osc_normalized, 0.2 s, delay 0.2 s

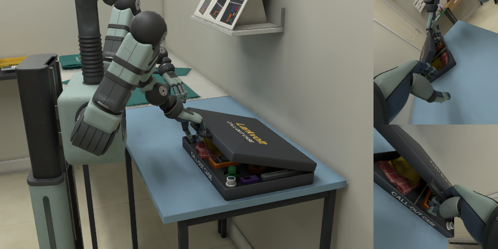R 346 13 915, 11 1 -99, 98 16 11, 2, tips 13 32 105, 18 47 106, 3 47 106, -10 47 102. L 296 347 929, 9 -15 -98, -49 85 -18, 52, tips 12 -7 105, 18 -72 105, 3 -72 105, -10 -72 102. Base. Camera 256 -1296 1484, 5 93 -37, 100 -6 -2

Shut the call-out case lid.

[-0.019, -0.007, -0.130, 0.006, 0.016, -0.002, 0.97, 0.000, 0.000, 0.000, 0.000, 0.000, 0.000, 0.000, 0.000, 0.000, 0.000, 0.000, 0.000, 0.000, 0.000, 0.000, 0.000, 0.000, 0.000, -0.30, 0.000, 0.000, 0.000, 0.000, 0.000, 0.000, 0.000, 0.000, 0.000, 0.000, 0.000, 0.000, 0.000, 0.000, 0.000]
